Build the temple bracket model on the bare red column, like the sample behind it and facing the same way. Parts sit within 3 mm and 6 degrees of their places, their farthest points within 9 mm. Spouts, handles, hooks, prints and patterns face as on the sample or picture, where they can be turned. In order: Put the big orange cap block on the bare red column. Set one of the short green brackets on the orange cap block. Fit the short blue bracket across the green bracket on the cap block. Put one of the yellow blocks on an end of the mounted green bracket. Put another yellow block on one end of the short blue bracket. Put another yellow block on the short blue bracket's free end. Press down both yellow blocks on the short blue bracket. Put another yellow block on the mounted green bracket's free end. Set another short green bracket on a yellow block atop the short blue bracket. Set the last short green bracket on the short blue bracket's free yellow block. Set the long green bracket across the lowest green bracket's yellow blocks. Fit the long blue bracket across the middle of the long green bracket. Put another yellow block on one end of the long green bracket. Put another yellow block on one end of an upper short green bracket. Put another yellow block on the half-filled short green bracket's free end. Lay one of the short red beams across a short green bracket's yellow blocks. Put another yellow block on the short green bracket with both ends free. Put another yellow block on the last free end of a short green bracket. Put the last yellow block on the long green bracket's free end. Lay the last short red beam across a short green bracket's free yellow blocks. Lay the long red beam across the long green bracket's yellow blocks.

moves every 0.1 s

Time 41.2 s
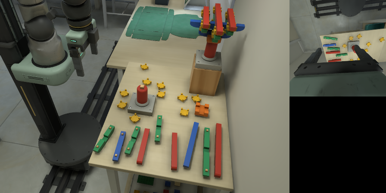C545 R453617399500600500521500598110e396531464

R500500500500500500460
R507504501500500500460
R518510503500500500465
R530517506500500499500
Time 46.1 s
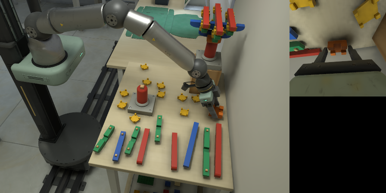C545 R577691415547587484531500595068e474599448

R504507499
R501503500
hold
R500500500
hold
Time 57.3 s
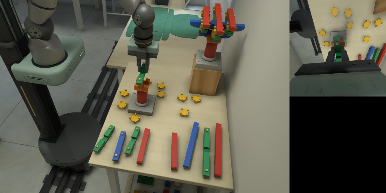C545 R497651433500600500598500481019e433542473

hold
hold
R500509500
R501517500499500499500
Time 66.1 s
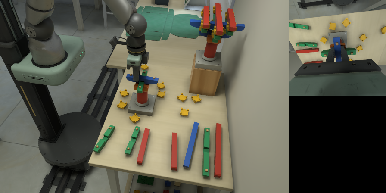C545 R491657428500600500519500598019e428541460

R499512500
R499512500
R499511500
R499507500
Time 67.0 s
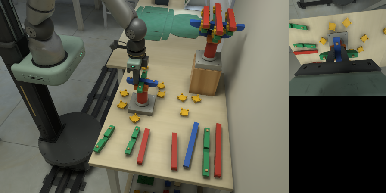C545 R491661428500600500519500598019e430542459

R500500500500500500512
hold
hold
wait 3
R500489500
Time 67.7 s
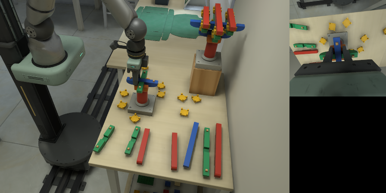C545 R491661428500600500519500598031e430542459

R502478501499500500500
R507476505494500500500
R514481509490501502500
R520487512486502502500
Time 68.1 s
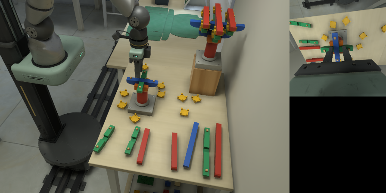C545 R494651431499600492520508598031e427540464

R523494513484502502500
R528504516485503502500
R533514517487504501500
R533526515492503500500
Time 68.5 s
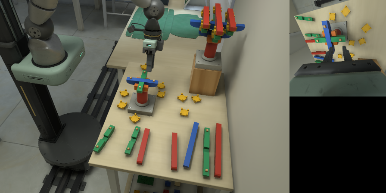C545 R506653437495595470524530592031e437545474

R529536511499503499500
R524542508507504498500
R517542507513504497500
R510537505516503496500
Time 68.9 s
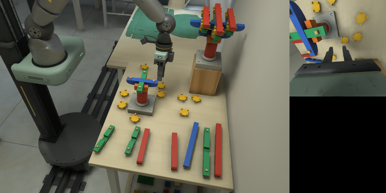C545 R517670442496597478530522593031e451555471

R506532504516502496500
R503529504514501497500
R501526503511501498500
R500519501
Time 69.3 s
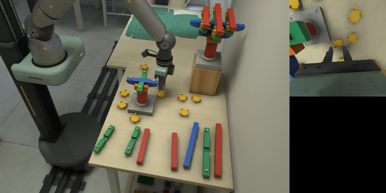C545 R519683443499600498532502595031e456562460

R500512500502500499500
R500506501
hold
hold
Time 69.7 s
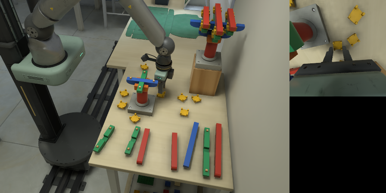C545 R519687444500600500532500595031e457564458

hold
R500500500500500500513
hold
hold
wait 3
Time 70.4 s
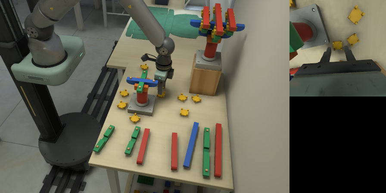C545 R519687444500600500532500595044e457564458

R500509499
R500517499
R500518500
R500514500
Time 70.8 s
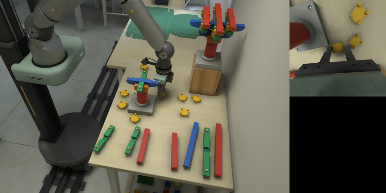C545 R519692443500600500532500595044e459567457

R500510500
R500507500
hold
hold
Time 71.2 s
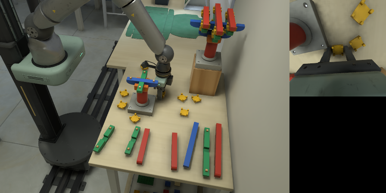C545 R519696443500600500532500595044e461569457

R500500500
hold
R500500500500500500460
R500500500500500500460
R500500500500500500460
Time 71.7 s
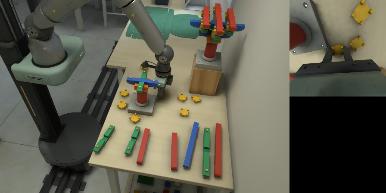C545 R519696443500600500532500595034e461569457

R500500500500500500490
R500500500500500500490
R500500500500500500490
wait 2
R502487501
R505473504
R512464510500499500500
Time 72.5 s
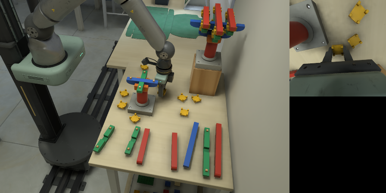C545 R520690444500600500533500595034e459566458

R519459515500497500500
R516454515500497501500
R508451511500497500500
R497451505500496500500
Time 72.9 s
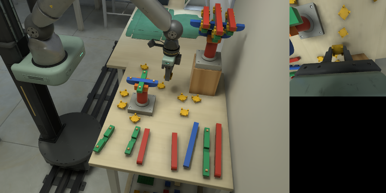C545 R526670450500600500528500596034e453558463

R485451498500496500500
R476455492500497500500
R469461489500497501500
R463472484500496501500
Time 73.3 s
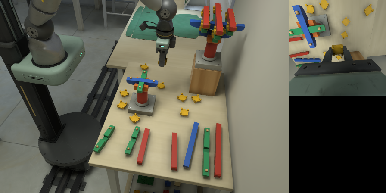C545 R518652448501600500524500597034e439546463

R459483481
R463497483500498500500
R471509487500498501500
R484513492
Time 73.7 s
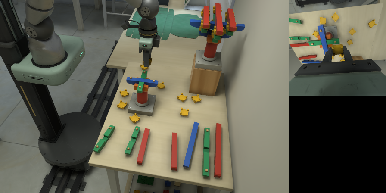C545 R502647441501600500519500598034e427540462

R494511496
R499507499500500500500
hold
hold
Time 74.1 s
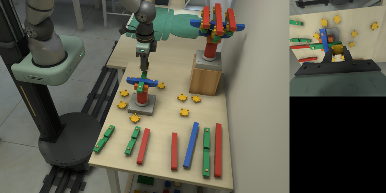C545 R499651439500600500519500598034e428540462

hold
R501507500
R501514500
R501514500
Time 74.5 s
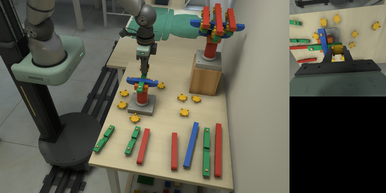C545 R499654439500600500519500598034e430541461

R500508500
R500503500
hold
hold
R500500500500500500511
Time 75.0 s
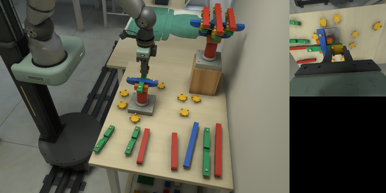C545 R499656439500600500519500598034e431542461

hold
hold
hold
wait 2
R500488500
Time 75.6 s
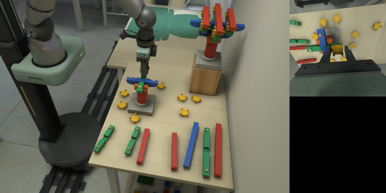C545 R499655439500600500519500598045e431542461

R499476501
R493474503500503500500
R485480505500507500500
R476493509500513500500
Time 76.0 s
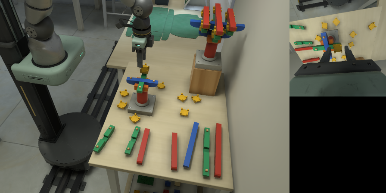C545 R494645441500600500527500596045e423538464

R469508514499518500500
R468524516499523500500
R468536516499527499500
R472544513500529499500
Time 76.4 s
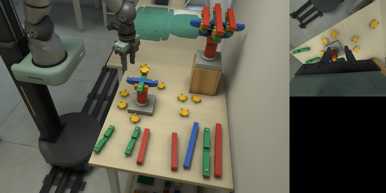C545 R480658448501600498560501580045e418535468

R476546509501529500500
R485548501501527500500
R493546493501524500500
R499539490501518500500
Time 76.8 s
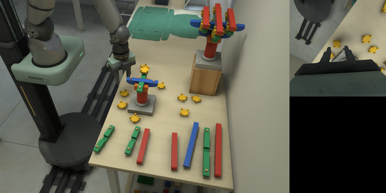C545 R475679447500600500586500551045e430541466

R501530490501511500500
R501520494500505500500
R501512498
R501506500500500500500
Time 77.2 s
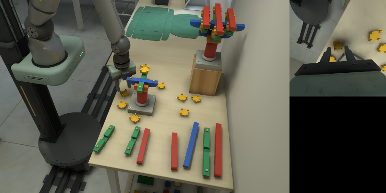C545 R475686445500600500590500544045e439546462

hold
hold
hold
R500508500
R500517500
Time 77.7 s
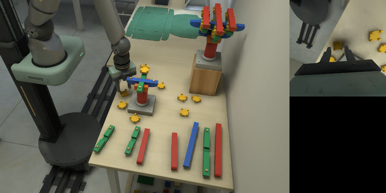C545 R475688445500600500590500544045e440548461

R501518500
R500514500
R500510500
R500507500
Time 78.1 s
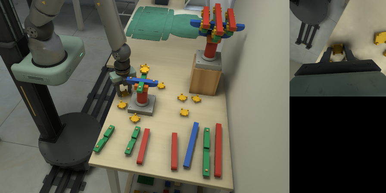C545 R475695445500600500590500544045e445552459

R500503500
hold
hold
R500500500500500500460
R500500500500500500460
